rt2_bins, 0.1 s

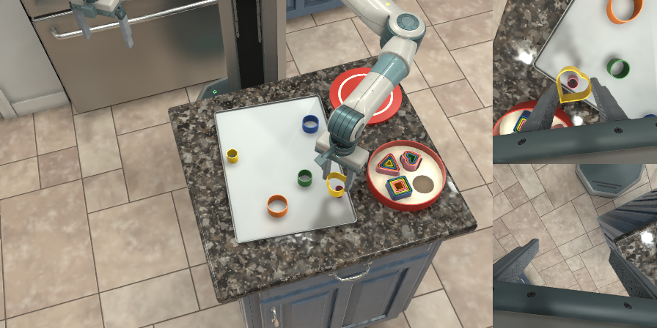R 469 -230 235, 0 0 -100, 0 100 0, 128. L 655 520 90, 1 0 -100, -28 -96 0, 57. Base. Camera 1483 633 1481, -49 -22 -84, -33 94 -6

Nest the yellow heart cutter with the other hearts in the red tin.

0 128 128 128 128 128 128 0 116 140 128 128 128 130 152 128 128 128
